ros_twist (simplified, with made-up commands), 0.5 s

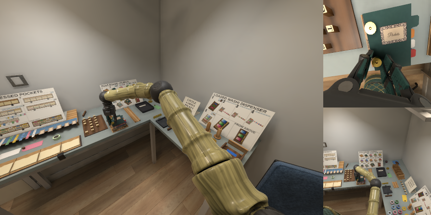R 964 -37 76, 1 0 -100, -32 -95 -1, 31. Base. Head -29 30. Camera 130 -45 634, 76 -42 -50, -49 -87 0

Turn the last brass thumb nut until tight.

twist: {linear: {x: 0.000, y: 0.000, z: 0.000}, angular: {x: -0.01, y: -0.01, z: 0.67}}
gripper: {position: 0.031}
cmd_vel: {linear: {x: 0.000, y: 0.000}, angular: {z: 0.000}}
head: {pan: 0.00, tilt: 0.00}
